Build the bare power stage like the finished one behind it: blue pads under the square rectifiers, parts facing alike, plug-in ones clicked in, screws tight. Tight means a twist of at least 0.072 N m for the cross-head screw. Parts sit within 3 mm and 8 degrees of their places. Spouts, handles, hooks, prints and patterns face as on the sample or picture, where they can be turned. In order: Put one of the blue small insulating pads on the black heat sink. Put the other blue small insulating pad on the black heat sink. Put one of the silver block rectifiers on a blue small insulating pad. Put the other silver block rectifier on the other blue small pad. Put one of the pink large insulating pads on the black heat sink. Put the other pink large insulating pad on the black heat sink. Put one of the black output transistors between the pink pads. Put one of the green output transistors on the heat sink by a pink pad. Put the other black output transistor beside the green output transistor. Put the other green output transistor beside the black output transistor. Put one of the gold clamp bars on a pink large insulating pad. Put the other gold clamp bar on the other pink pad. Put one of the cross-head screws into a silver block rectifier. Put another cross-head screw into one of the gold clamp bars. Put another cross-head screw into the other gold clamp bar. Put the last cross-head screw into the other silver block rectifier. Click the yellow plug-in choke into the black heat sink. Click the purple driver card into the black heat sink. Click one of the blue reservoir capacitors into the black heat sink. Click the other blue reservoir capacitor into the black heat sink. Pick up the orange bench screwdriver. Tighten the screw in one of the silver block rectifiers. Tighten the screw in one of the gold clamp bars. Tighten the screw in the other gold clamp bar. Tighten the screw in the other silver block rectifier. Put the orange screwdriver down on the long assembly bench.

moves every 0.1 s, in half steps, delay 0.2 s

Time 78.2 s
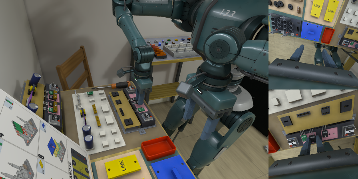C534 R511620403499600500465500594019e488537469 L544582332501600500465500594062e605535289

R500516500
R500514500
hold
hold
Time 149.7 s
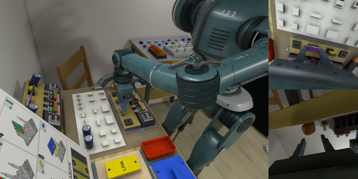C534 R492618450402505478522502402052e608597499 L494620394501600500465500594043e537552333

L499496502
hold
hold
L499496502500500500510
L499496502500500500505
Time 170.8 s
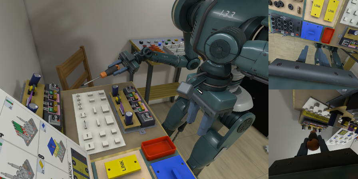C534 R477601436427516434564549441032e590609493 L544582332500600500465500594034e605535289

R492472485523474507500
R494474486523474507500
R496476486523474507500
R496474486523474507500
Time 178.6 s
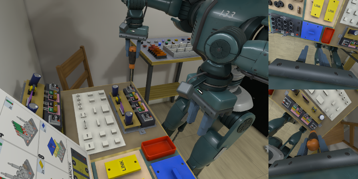C534 R502580433500600500404499529032e496530507 L544582332500600500465500594034e605535289

R500506500500610500500
R500506500500608500500e502494501
R500508500500610500500
R500508500500612500500
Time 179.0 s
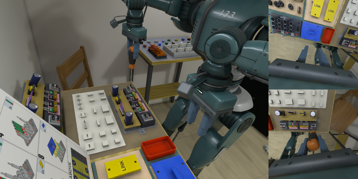C534 R502580433500600500451500587032e496529507 L544583332500600500465500594034e605535289

R500504500500610500500e502492501
R500506500500608500500
R500506500500610500500
R499506502500610500500e503490503
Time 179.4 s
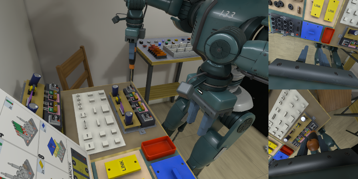C534 R502581432500600499531501595032e496527507 L544582332500600500465500594034e605535289

R499504502500608500500
R500506500500608500500
R500506500500608500500
R500506500500610500500
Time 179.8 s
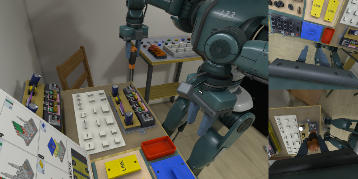C534 R502581432499600499591501542032e497525508 L544582332500600500465500594034e605535289

R500504500500610500500e501490496
R500504500500608500500
R499504502500608500500
R499504502500610500500
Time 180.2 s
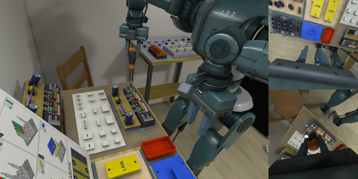C534 R502581432499600499593501462032e497524507 L544582332500600500465500594034e605535289

R500504500500610500500e501490496
R500504500500610500500
R500504500500608500500
R500504500500610500500e502488501
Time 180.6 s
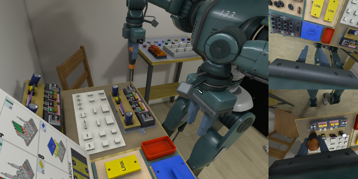C534 R502581432498600500536500407032e497522507 L544582332500600500465500594034e605535289

R500504500500602500500
R500504500500564500500
hold
hold
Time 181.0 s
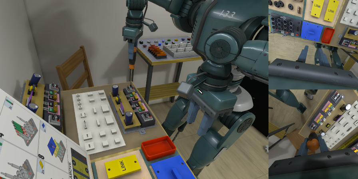C534 R502581433499600500462500407032e497520507 L544582332500600500465500594034e605535289

hold
R500500500500496500500
R500496500500482500500
R500494500500446500500
R500496500500412500500
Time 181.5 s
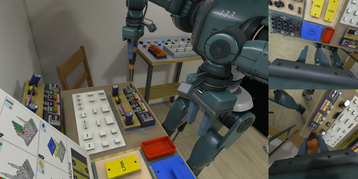C534 R502581433499600500459500409032e497519507 L544582332500600500465500594034e605535289

R500500500500398500500e499504502
R500500500500394500500
R501498498500394500500
R501500498500394500500
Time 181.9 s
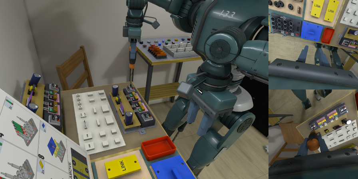C534 R502580433499600500516500401032e497521507 L544582332500600500465500594034e605535289

R500500500500394500500e499506502
R500500500500392500500
R502500501500394500500
R502500501501394498500
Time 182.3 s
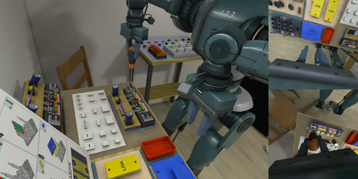C534 R502580432498600499582501443032e497523507 L544582332500600500465500594034e605535289

R500498500501394498500e499504502
R500500500500394500500
R500500500500392500500
R500500500500392500500
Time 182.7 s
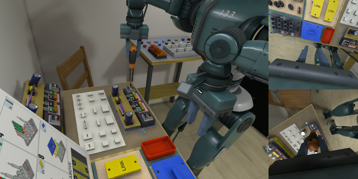C534 R502580433499600499598501520032e497525507 L544583332501600500465500594034e605535289

R500500500500394500500e500504500
R500500500501394498500
R500498500501394498500
R500500500500394500500e498506499
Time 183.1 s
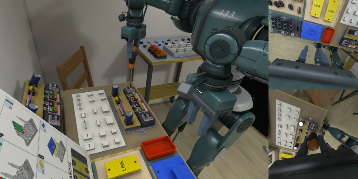C534 R502580433499600499552501585032e496526507 L544583332501600500465500594034e605535289

R500500500500394500500
R502500501500392500500
R499500502500392500500e500502500
R499500502500394500500
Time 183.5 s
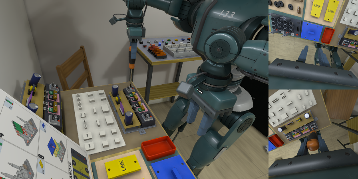C534 R502580433500600500475500597032e496528507 L544582332500600500465500594034e605535289

R500498500500394500500
R500500500500402500500
R500506500500438500500
R500510500502486501500
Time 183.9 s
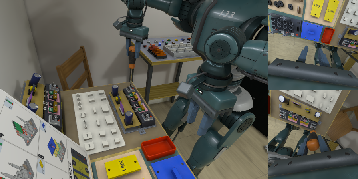C534 R502580433500600500412500548032e496529507 L544582332500600500465500594034e605535289

R500506500500542500500e501494503
R500506500500588500500
R500506500500606500500
R500506500500608500500
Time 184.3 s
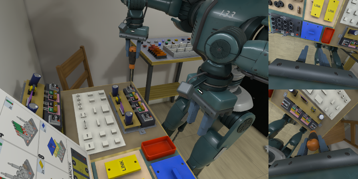C534 R502581433499600500407499536032e495530507 L544582332500600500465500594034e605535289

R500506500500608500500e502492501
R500504500500610500500
R500504500500610500500
R500504500500610500500
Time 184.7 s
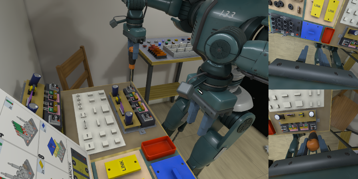C534 R502581433500600500461500592032e496529507 L544582332500600500465500594034e605535289

R500504500500610500500e501494503
R500504500500610500500
R500504500500610500500
R500504500500608500500e502492501
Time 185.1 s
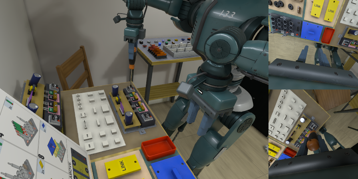C534 R502581432500600499541501591032e496528507 L544582332500600500465500594034e605535289

R500504500500608500500
R500506500500612500500
R500504500500612500500e502488501
R499504502500610500500
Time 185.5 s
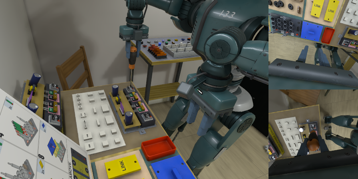C534 R502581432499600499594501533032e496526507 L544583332500600500465500594034e605535289

R499504502500608500500
R500506500500610500500
R500504500500610500500
R500504500500610500500e501488496
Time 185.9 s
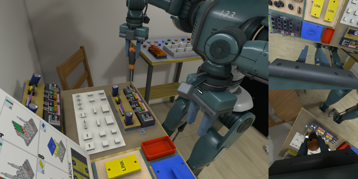C534 R502581432499600499588501453032e497524507 L544582332500600500465500594034e605535289

R500506500500610500500
R500506500500612500500
R499504502500610500500
R499504502500602500500e503490499
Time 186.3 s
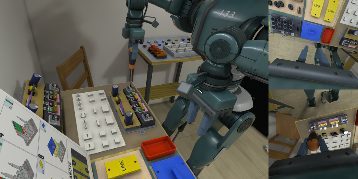C534 R502581432498600500526500403032e497522507 L544582332500600500465500594034e605535289

R500500500500558500500
R500496500502506501500
R500494500502452501500
R500496500500414500500
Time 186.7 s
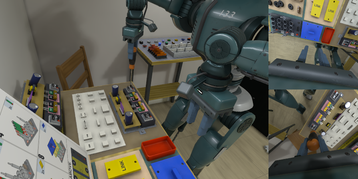C534 R502581433499600500462500408032e497521507 L544583332501600500465500594034e605535289

R500500500500398500500
R500500500500394500500e499506502
R501500498500394500500
R501500498500394500500
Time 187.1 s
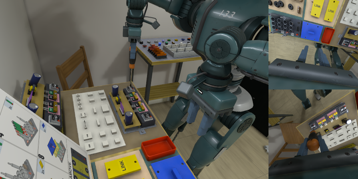C534 R502580433498600500515501401032e497522507 L544582332500600500465500594034e605535289

R500500500500394500500e501504504
R500498500500394500500
R502498501501394498500
R500500500501392498500
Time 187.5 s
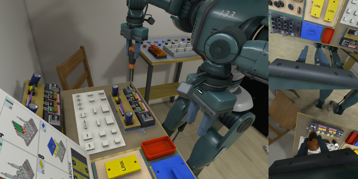C534 R502580432498600499582501443032e497523507 L544583332501600500465500594034e605535289

R500500500500392500500
R500500500500394500500e499504502
R502500501500394500500
R500500500500394500500
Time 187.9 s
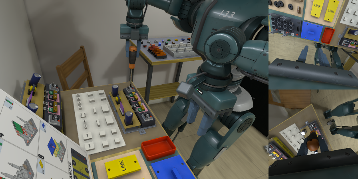C534 R502580432499600499598501520032e496526507 L544582332501600500465500594034e605535289

R500500500501394498500
R500500500501392498500e499504497
R500500500500392500500
R500498500500392500500
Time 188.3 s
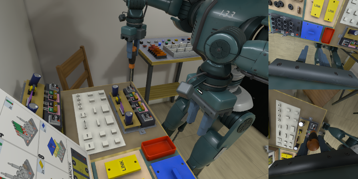C534 R502580433500600499553501585032e496528507 L544582332500600500465500594034e605535289

R499500502500394500500e499504502
R499500502500392500500
R500500500500394500500
R500500500500394500500
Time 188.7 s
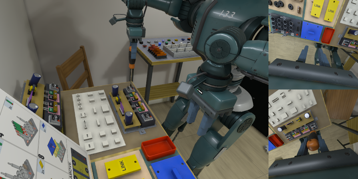C534 R502580433500600500475500597032e496529507 L544582332500600500465500594034e605535289

R500500500500394500500e499502496
R500500500502402501500
R500498500500438500500
R500500500500478500500
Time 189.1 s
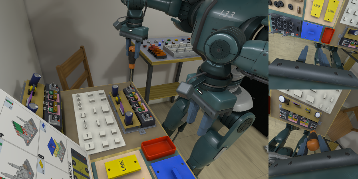C534 R502580433500600500412500548032e496530507 L544583332501600500465500594034e605535289

hold
hold
R500504500
R500508500500508500500
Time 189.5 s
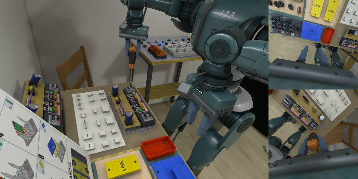C534 R502580433499600501403499522032e495531507 L544582332500600500465500594034e605535289

R499506502500546500500
R500506500500586500500
R500504500500604500500e501494503
R500504500500608500500
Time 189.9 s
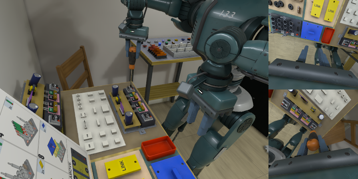C534 R502581433500600500407499537032e495531507 L544582332500600500465500594034e605535289

R500504500500610500500
R500504500500610500500e502492501
R500504500500610500500
R500504500500608500500
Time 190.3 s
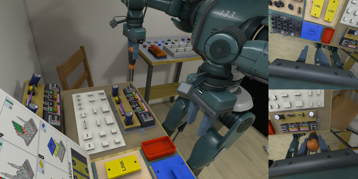C534 R502581433500600500461500592032e496530507 L544582332500600500465500594034e605535289

R500504500500608500500
R500504500500610500500e502492501
R500504500500610500500
R500504500500608500500
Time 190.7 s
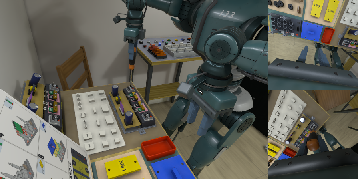C534 R502581432500600499541501591032e496529507 L544583332500600500465500594034e605535289

R499504502500610500500e503490505
R499504502500610500500
R500504500500608500500
R500504500500610500500
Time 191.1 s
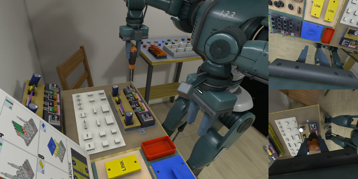C534 R502581432499600499595501532032e496527507 L544582332500600500465500594034e605535289

R500504500500610500500
R500504500500608500500e501490496
R500504500500608500500
R499504502500608500500
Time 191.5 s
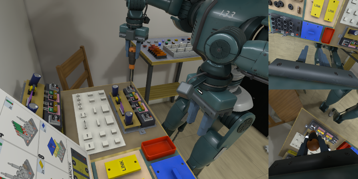C534 R502581432499600499588501453032e496526507 L544582332500600500465500594034e605535289

R499504502500608500500
R500504500500608500500e501488496
R500504500500610500500
R500504500500602500500
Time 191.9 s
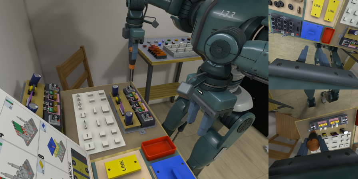C534 R502581433499600499526500403032e497524507 L544582332500600500465500594034e605535289

R500500500500558500500
R500494500500506500500
R500494500500452500500
R500496500500414500500e500502500
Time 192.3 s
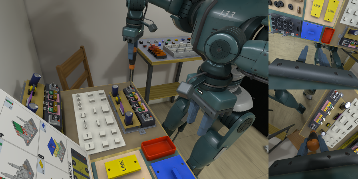C534 R502581433499600500461500408032e497522507 L544583332500600500465500594034e605535289

R500500500500396500500
R500500500500394500500
R500500500500394500500
R500500500500392500500e500504500
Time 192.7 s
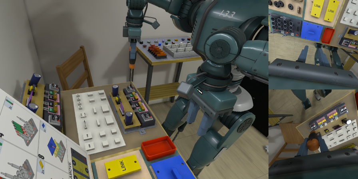C534 R502580433498600500515500401032e497523507 L544582332500600500465500594034e605535289

R501500498500392500500
R501500498500394500500
R500500500500396500500
R500498500498394499500e501504503
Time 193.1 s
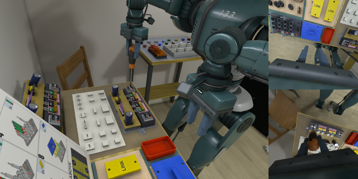C534 R502580432498600499582501443032e496525507 L544582332500600500465500594034e605535289

R502500501501392498500
R502500501500394500500
R500500500500394500500
R499498502500394500500e500504500
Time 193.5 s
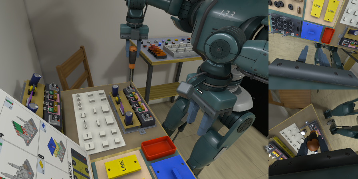C534 R502580432499600499598501520032e496526508 L544582332500600500465500594034e605535289

R500500500500392500500
R500500500500394500500
R500500500500392500500e499504497
R500500500500392500500
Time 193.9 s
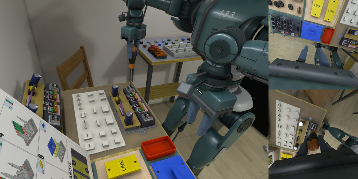C534 R502580433500600499553501585032e496528508 L544583332501600500465500594034e605535289

R500500500500394500500
R499500502500394500500
R499498502500392500500e500502500
R500500500502392501500
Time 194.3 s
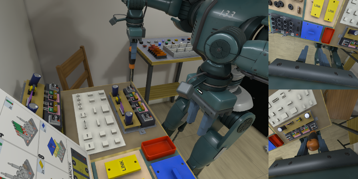C534 R502580433500600499475501597032e496530507 L544582332500600500465500594034e605535289

R500500500502392501500
R500500500501400498500
R500504500500438500500
R500508500500486500500
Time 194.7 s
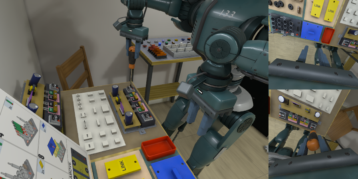C534 R502580433500600501413499549032e495531507 L544582332500600500465500594034e605535289

R500506500500542500500e501496503
R500506500500586500500
R500504500500604500500
R500504500500608500500e502490501
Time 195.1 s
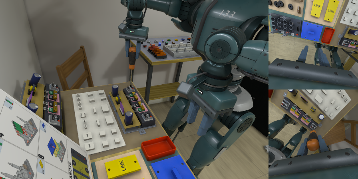C534 R502581433500600500407500537032e495532507 L544583332500600500465500594034e605535289

R500504500500612500500
R500504500500612500500
R500504500500610500500
R500504500500610500500
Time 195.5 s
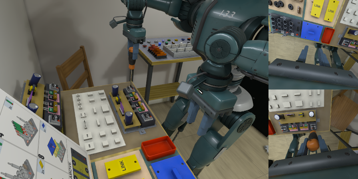C534 R502581433500600500461500592032e496530507 L544582332500600500465500594034e605535289

R500504500500610500500e502492501
R500504500500610500500
R500504500500610500500
R500504500500610500500e502490501
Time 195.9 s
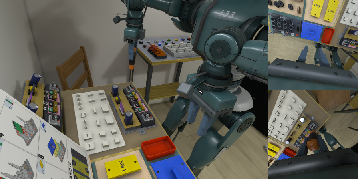C534 R502581432500600499541501591032e496529507 L544582332500600500465500594034e605535289

R500504500500612500500
R500504500500612500500
R500504500500608500500
R499504502500610500500
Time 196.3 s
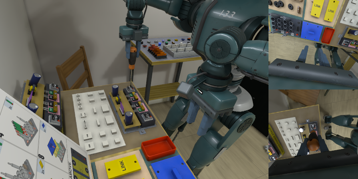C534 R502581432499600499595501532032e496527507 L544582332500600500465500594034e605535289

R499504502499610502500e503490499
R500504500500610500500
R500504500500610500500
R500504500500608500500
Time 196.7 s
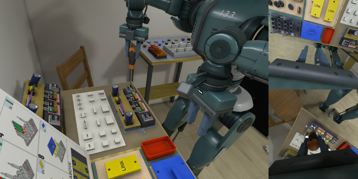C534 R502581433499600499588501453032e496526508 L544583332500600500465500594034e605535289

R499504502500610500500e502490501
R499504502500612500500
R500504500502610501500
R500504500502604501500
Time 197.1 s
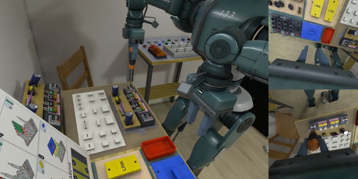C534 R502581433499600499526500403032e497525507 L544582332500600500465500594034e605535289

R499504502500564500500
R499504502500524500500
hold
hold
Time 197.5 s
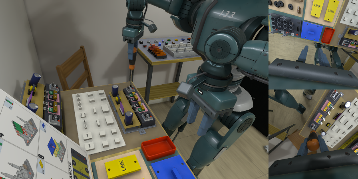C534 R502581433499600500460500408032e497524507 L544583332500600500465500594034e605535289

R500500500500496500500
R500494500500484500500
R500494500500448500500e502494501
R500496500500412500500
